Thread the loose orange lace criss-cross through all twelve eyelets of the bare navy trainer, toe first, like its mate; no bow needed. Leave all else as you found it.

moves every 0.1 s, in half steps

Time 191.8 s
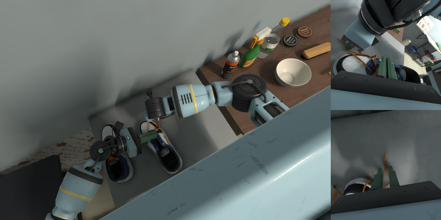C570 R468685310485596523585500553016e553623303 L471663280582548532552462424002e405623189

R500510500
R500510500
R500500500
hold
hold
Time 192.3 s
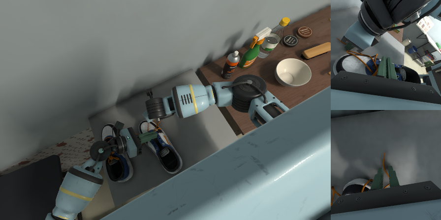C570 R468686310485596523585500553016e553624303 L471663280582548532552462424002e405623189

hold
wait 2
R498494499
R498490499500500500490
R500492500
hold
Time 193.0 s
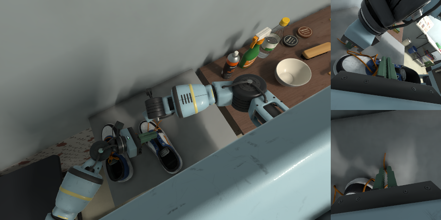C570 R468685310485596523585500553003e553623303 L471663280582548532552462424002e405623189

hold
hold
hold
hold
hold
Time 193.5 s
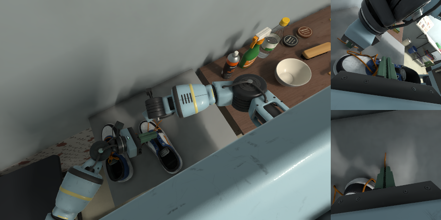C570 R468685310485596523585500553003e553623303 L471663280582548532552462424002e405623189

R512470506511508505500
R524440515521518511500
R532426521525522513500
R533432524523522512500
R529434535526522511500
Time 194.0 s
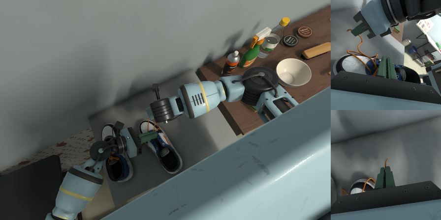C570 R473673314482590539591500542003e560618307 L471663280582548532552462424002e405623189

R526436550528520507500
R523436564529520506500
R523436573528520507500
R525436578528520507500
R527434579528520507500e516468508
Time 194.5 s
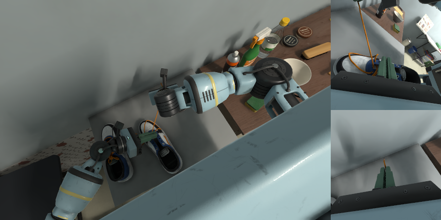C570 R480654331485574565597499523003e565611309 L471663280582548532552462424002e405623189

R532432573522512505500e527462509
R536430566516500504500
R543428565513492505500
R548428563512490504500
R550432560511488501500
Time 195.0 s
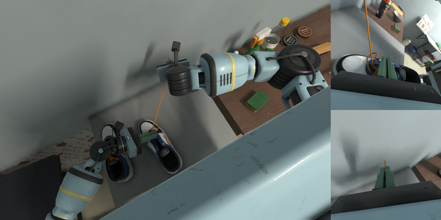C570 R489637348484563576598501521003e578602311 L471663280582548532552462424002e405623189

R547442553509486500500
R541458543506488501500
R532472530504488502500
R519486516
hold
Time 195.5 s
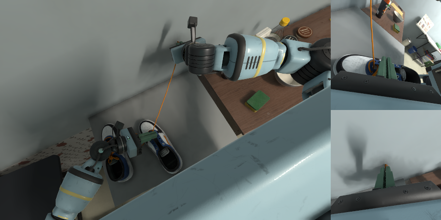C570 R500625360474558577595500532003e591599311 L471663280582548532552462424002e405623189

hold
hold
hold
hold
hold
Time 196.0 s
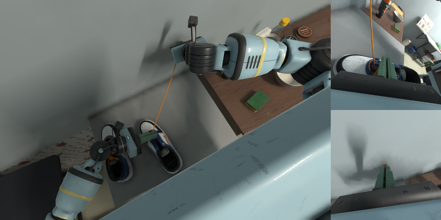C570 R500624360474558577595500532003e591599311 L471663280582548532552462424002e405623189

hold
R532502478
R564502459500498500500e570494487
R583498453500492500500
R579494460500486500500
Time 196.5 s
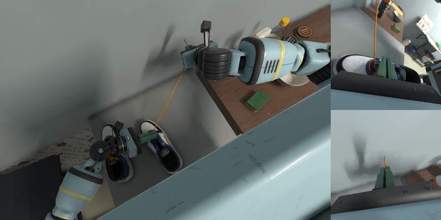C570 R511625353472558576594500534003e603598308 L471663280582548532552462424002e405624189

R561490482498486499500
R539490502498490499500
R517492506500494500500
R505496503
hold
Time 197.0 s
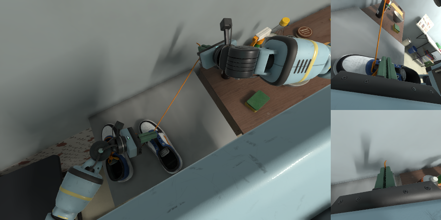C570 R520623351466558574591500542003e616598303 L471663280582548532552462424002e405623189

hold
hold
hold
hold
R499516488496486495500
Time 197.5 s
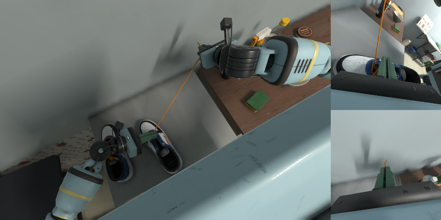C570 R520622352466558574591500541003e616598303 L471663280582548532552462424002e405623189

R498530474493470492500
R499536468491464491500
R499536468491462491500 L500500500502498501500
R499534470492462489500 L500496504507492508500
R499534470492464489500 L500494509515486514500
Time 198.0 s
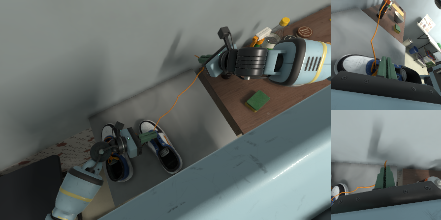C570 R520631344451567556574496568003e623599300 L471663280580549535555465424002e404623188

R499532470491464491500 L502488514519484519500
R500532469489464490500 L505488516519484519500
R503532472491464491500e511494492 L505484521519482519500
R503532472491464491500 L507486522518482518500
R503526477493468492500 L509486522515484514500
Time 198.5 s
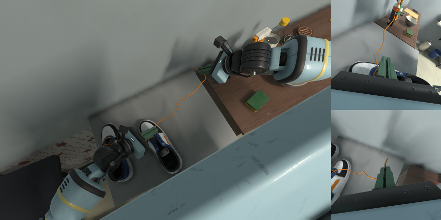C570 R520640336443575533547497588003e626599297 L472659285564553556570489430002e401612188

R502524479493472492500 L510490521513486514500e505430530
R503520481495474493500 L510488521510488512500e510432532
R503520481495474493500 L512486524502486505500
R505522482496474491500 L514486530496484503500e512500524
R503522481497474492500 L513484540495480504500e515530523
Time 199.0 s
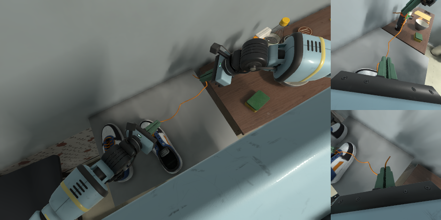C570 R521645331442580516526499597003e626600298 L474656290553554566578499438002e404601196

R504522479499468493500 L513480554495476504500e523536534
R504524479500464491500 L514476564495474502500
R507528479498462490500 L516480565495476502500
R507524479500462491500 L514478565496480503500
R507524479500464491500 L511478571499484502500
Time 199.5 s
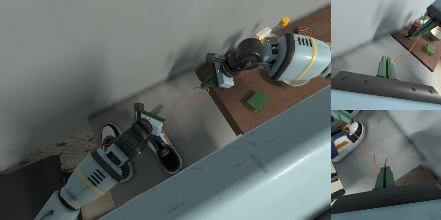C570 R523652325447585496491499600003e623601299 L479650308535559573590500457002e412606208

R507524479500464491500 L509476574500488500500
R507524481500462491500 L507476578500488500500e549482550
R507520486502468492500 L507476578500488500500e551480549
R504510493500482496500 L504476574500488500500e553486545
L502480566500488500500e550492539
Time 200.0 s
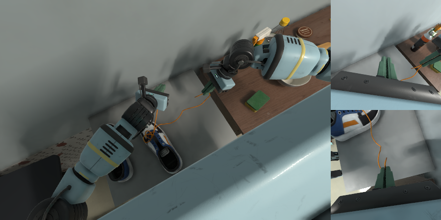C570 R524657321456588483464500593003e620603301 L481645326528559576594500466002e426602221

R500498500 L501482555500488500500e543492529
L499494538500488500500e534498522
L494502520497490501500
L489526503495494502500
L482558491492496503500
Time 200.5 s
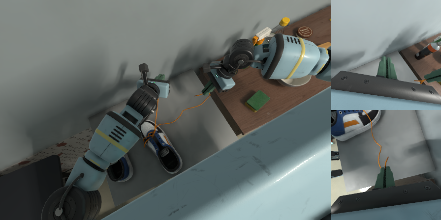C570 R524657321456588482463501593003e619603301 L480644337520561577597500476002e433602226

L474588484489496503500
L472604485487496503500
R500500500 L477606488485496503500e511540501
L488602492485498503500e524534510
L496590498482498504500e537534515
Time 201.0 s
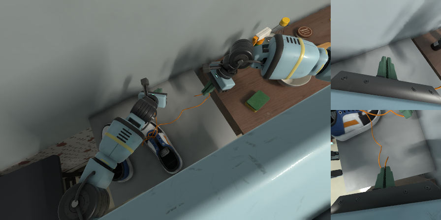C570 R524657321456588482463501593003e620603301 L474670333515570570598500479002e435612226

L500578504482496504500e551534519
L502566510482496504500
L503546520
L503528520497500501514
L501514512
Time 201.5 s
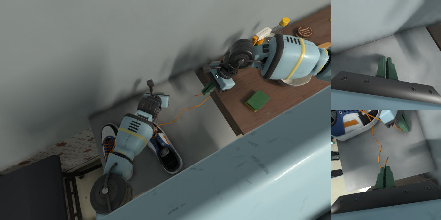C570 R524657321456588482463501593003e620603301 L474684336512578562598500480005e449620231

hold
hold
hold
hold
hold
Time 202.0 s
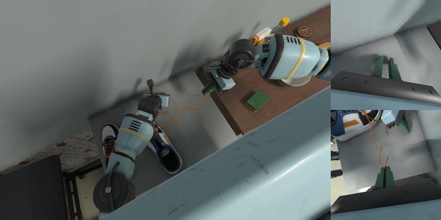C570 R524657321456588482463501593003e620603301 L474685337512578562598500480016e450621231

hold
hold
hold
hold
hold
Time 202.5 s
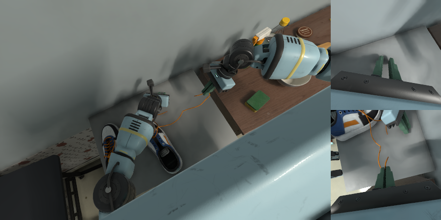C570 R524657321456588482463501593003e620603301 L474685337512578562598500480016e450621231

hold
hold
hold
hold
hold
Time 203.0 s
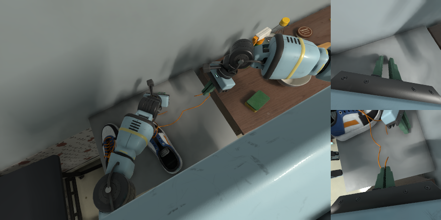C570 R524657321456588482463501593003e620603301 L474685337512578562598500480016e450621231

hold
hold
hold
hold
hold
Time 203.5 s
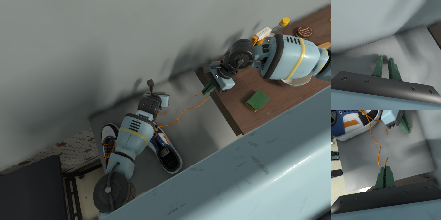C570 R524657321456588482463501593003e620603301 L474685337512578562598500480016e450621231

hold
hold
hold
hold
hold
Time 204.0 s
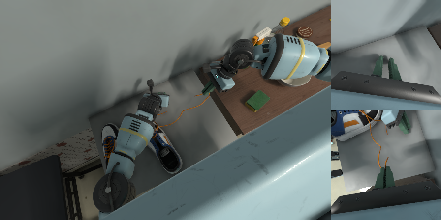C570 R524657321456588482463501593003e620603301 L474685337512578562598500480016e450621231

hold
hold
hold
hold
hold
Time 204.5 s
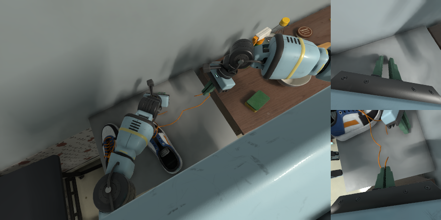C570 R524657321456588482463501593003e620603301 L474685337512578562598500480016e450621231

hold
L497462487500500500484
L496428473500498500500
L488416458499490502500
R497502492502498501500 L488428444497484501500
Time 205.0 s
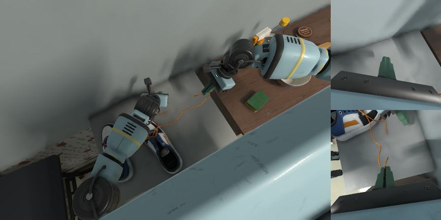C570 R524657321456588482463501593003e620603301 L473675333511577562598500482000e439612229

R483506460503490499500 L485434434496480500500
R468512423502480496500 L483436424496480500500
R455512409502476496500e464500517 L481440414496480500500
R447508414502476496500 L483446410496478500500
R438502428501476498500 L489456407496478500500
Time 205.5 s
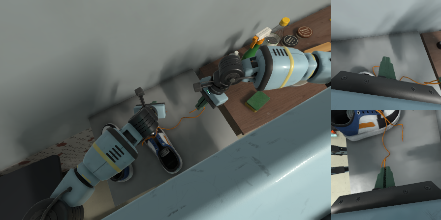C570 R515659303461589477449500586003e613603304 L469657311499579561600500503000e423598219

R430502439500474496500 L495466405496480500500e460466464
R419494447502474496500 L498478407497480501500e467472467
R416488450502476496500 L505488408499482502500e477484475
R418488458500476496500 L515496402504484502500e480494478
R426494469495476493500 L522500397507486504500e482502482
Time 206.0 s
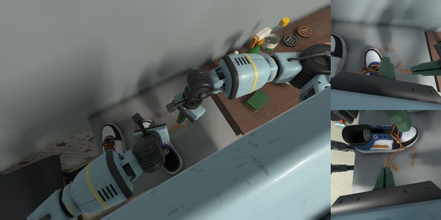C570 R495658289471591470430501572003e588604311 L470652286488579560598500519000e415593211

R430498487488476489500 L525504396510488503500e489508487
R433500504485476486500 L525502403512490504500e497510496
R438510520483478485500 L520508422510490503500e504514506
R443510532482480486500 L514508447508492502500
R464508526487486491500 L512530468505494503500
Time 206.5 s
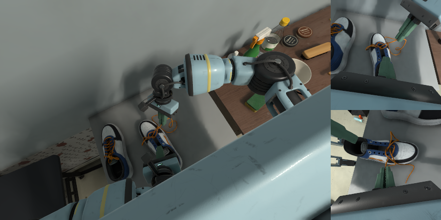C570 R478659291491588453418520554003e560607309 L476653264481572566596499528000e414596210

L509554482
L508548493
R502500501 L504520497
L500504500
hold
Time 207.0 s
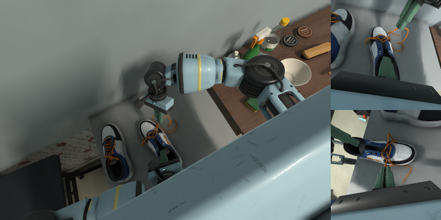C570 R476659292493587451417522551003e556607308 L478661262479571567596500529000e415603212

hold
hold
hold
hold
hold
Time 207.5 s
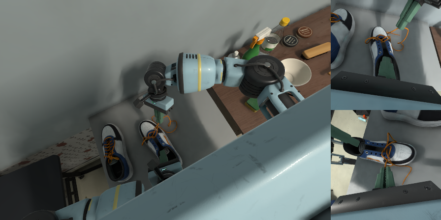C570 R476659292493587451417522551003e556607308 L478661262479571567596500529000e415603212

R515494501493498505500 L504514497
R531488500484498510500 L507528495e506516505
R539496495478498511500 L508532493e508518506
R533506488480498512500 L505528494e507516504
R518522482484498510500 L504524493
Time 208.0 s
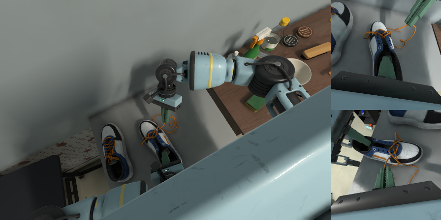C570 R483659291487579440415522547003e566611309 L479667260479572567596500529000e417606213

R499522484490498506500 L503518495
R481520488 L502512496
R473512495
R480506499
hold
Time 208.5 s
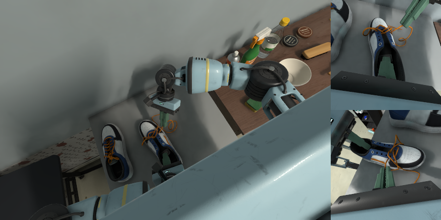C570 R480662288486576436414522545003e563615308 L479669260479571567596500529000e417608213

hold
hold
hold
hold
R499496502
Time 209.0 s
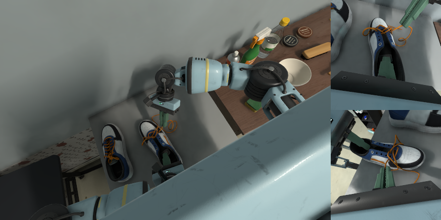C570 R479663288486576436414522545003e563615308 L479669260479571567596500529000e417608213

R499494502
R496494498
R495496497
hold
hold
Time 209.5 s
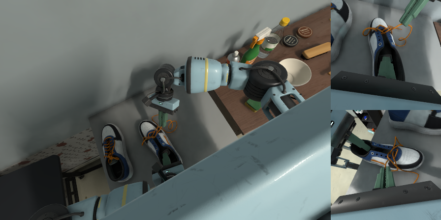C570 R479661288486576436414522545003e562614308 L479669260479571567596500529000e417608213

hold
hold
R499504497
R498508495
R496510494
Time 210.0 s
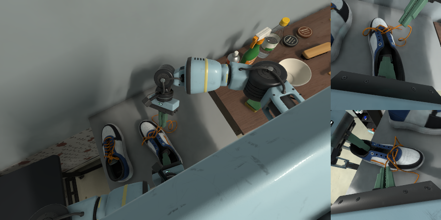C570 R478662288486576436414522545003e562614308 L479669260479571567596500529000e417608213

R494508495
hold
R498502499
hold
hold
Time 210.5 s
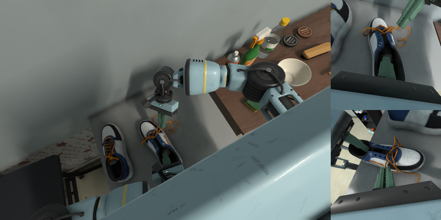C570 R478663287486576436414522545003e561615308 L479669260479571567596500529000e417608213

hold
hold
R497502501499492502500
R495506502498484504500
R491506504500476504500
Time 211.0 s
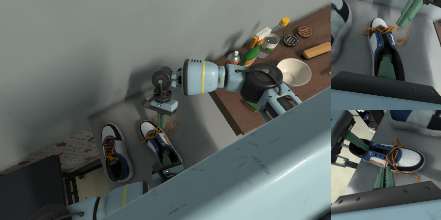C570 R477664287488575435411521540003e559616307 L479669260479571567596500529000e417608213

R489506508502470505500
R488506510504466506500
R490506511504466506500
R489504508503466508500
R487504507503466508500
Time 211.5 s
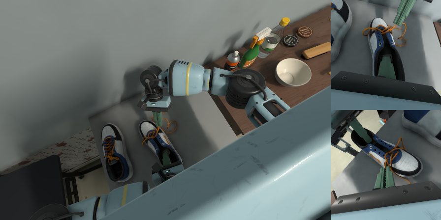C570 R475665290501576435402515515003e546615303 L479669260479571567596500529000e417608213

R486506506504466506500
R486506506502466505500
R485504503502468505500
R486504502504470505500
R484504501504472505500
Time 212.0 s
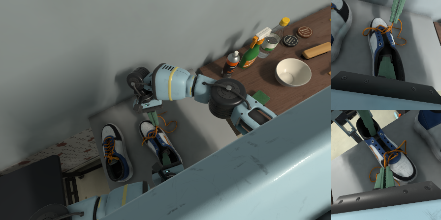C570 R470666291518578440402508482003e531614294 L479669260479571567596500529000e417608213

R483504498504478505500
R489502499503486504500
R497500501
hold
hold
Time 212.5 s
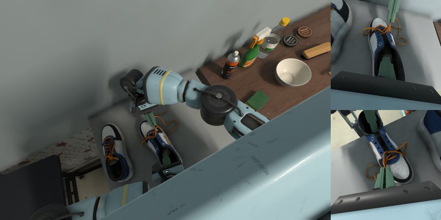C570 R468667291522579443404506471003e525613290 L479669260479571567596500529000e417608213

hold
R495502497
R489502495
R493502492
R497500492
